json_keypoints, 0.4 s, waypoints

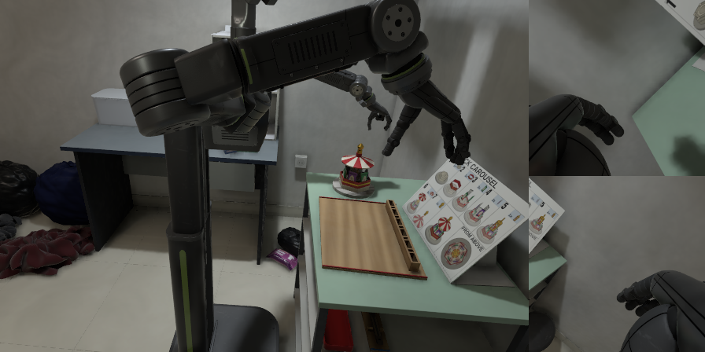R 371 -431 521, 0 0 -100, 100 0 0, 81, tips 13 -10 103, 18 89 104, 3 90 105, -11 90 102, -24 88 86. L 584 470 264, 8 8 -99, -100 2 -8, 53, tips 12 -7 104, 20 -72 105, 5 -72 105, -8 -34 55, -18 -33 50. Base. Camera 139 -934 720, -1 89 -45, 100 4 5
{"right": {"points": [371.4, -431.1, 641.5, 320.8, -431.0, 521.6, 421.4, -430.9, 521.3], "thumb": [12.5, -10.4, 103.3], "index": [17.7, 89.0, 104.3], "middle": [3.3, 89.6, 105.3], "ring": [-10.5, 89.9, 102.2], "little": [-23.7, 87.8, 85.8]}, "left": {"points": [575.2, 460.3, 383.1, 548.0, 470.2, 261.1, 620.7, 469.0, 266.6], "thumb": [12.5, -6.5, 104.4], "index": [19.7, -71.7, 105.4], "middle": [5.0, -72.3, 105.3], "ring": [-7.9, -33.7, 55.2], "little": [-18.0, -33.0, 50.1]}, "base": [0.0, 0.0, 0.000]}

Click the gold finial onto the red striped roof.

{"right": {"points": [370.9, -431.2, 641.6, 320.3, -431.0, 521.7, 420.9, -430.9, 521.5]}, "left": {"points": [592.2, 475.4, 381.6, 565.1, 485.1, 259.5, 638.3, 484.2, 265.3], "thumb": [12.5, -6.6, 104.4], "index": [19.5, -72.0, 105.4], "middle": [5.3, -72.7, 104.8], "ring": [-8.0, -33.8, 55.3], "little": [-17.9, -33.0, 50.2]}, "base": [0.2, -0.2, 0.001]}
